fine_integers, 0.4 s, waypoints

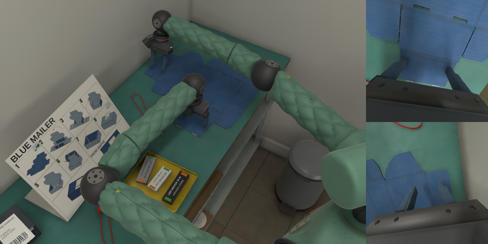R 1075 -139 60, -10 22 -97, 94 33 -3, 52. L 751 -85 15, 2 -6 -100, -94 -33 0, 100. Base. Camera 36 543 1127, 50 -40 -77, -62 -79 1
107451,-13937,5966,-16935,-23822,-1763,5184,75065,-8504,1506,25297,-17967,830,9965,0,0,0

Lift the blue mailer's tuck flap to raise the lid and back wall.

108002,-13760,4692,-18030,-25214,443,10954,75170,-8448,-90,25404,-17856,935,10000,-7,-4,3
